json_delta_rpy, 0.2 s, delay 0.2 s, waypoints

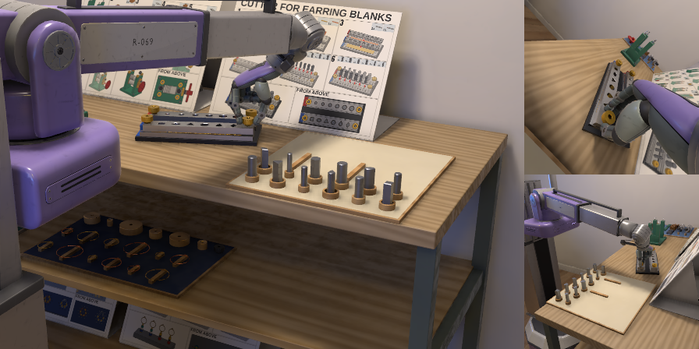R 707 -28 57, -1 3 -100, -22 98 3, 21, tips 14 28 122, 24 64 123, 6 65 123, -8 31 78, -18 32 70. Base. Camera -864 -854 626, 83 42 -37, 45 -89 1

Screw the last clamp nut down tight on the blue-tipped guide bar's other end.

{"arm": {"position": {"x": -0.2, "y": -0.4, "z": -0.2}, "rotation": {"roll": 0.0, "pitch": -0.2, "yaw": -37.9}, "grip": 0.04, "thumb": {"thumb_x": 2.9, "thumb_y": 20.4, "thumb_z": -6.9}, "index": {"index_x": -2.0, "index_y": -8.1, "index_z": -1.9}, "middle": {"middle_x": 0.0, "middle_y": -10.3, "middle_z": -3.1}, "ring": {"ring_x": 0.0, "ring_y": -1.0, "ring_z": -4.0}, "little": {"little_x": 2.1, "little_y": -1.0, "little_z": -4.2}}, "base": {"forward": 0.2, "left": 0.2, "turn_left": 0.0}}
